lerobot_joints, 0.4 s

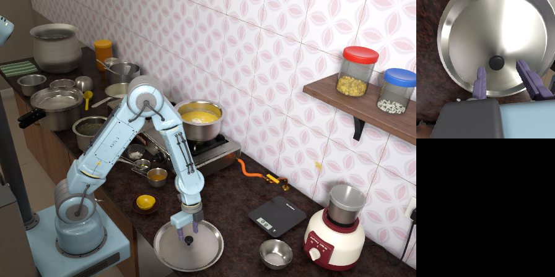R joints 18 29 -13 135 -19 14 72, 372 -212 59, 0 -19 -98, -100 0 0, 49. Torso joints 519. Base. Camera -242 -935 1061, 56 62 -55, 77 -64 6
{"j1.pos": 18.4, "j2.pos": 29.5, "j3.pos": -13.3, "j4.pos": 134.6, "j5.pos": -18.9, "j6.pos": 13.6, "j7.pos": 71.9, "grip.pos": 69, "t1.pos": 519.2, "forward.pos": 0.0, "left.pos": 0.0, "turn_left.pos": 0.0}

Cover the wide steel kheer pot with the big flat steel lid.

{"j1.pos": 17.7, "j2.pos": 32.0, "j3.pos": -13.9, "j4.pos": 135.0, "j5.pos": -18.0, "j6.pos": 10.3, "j7.pos": 73.2, "grip.pos": 69, "t1.pos": 519.2, "forward.pos": 0.0, "left.pos": 0.2, "turn_left.pos": 0.0}
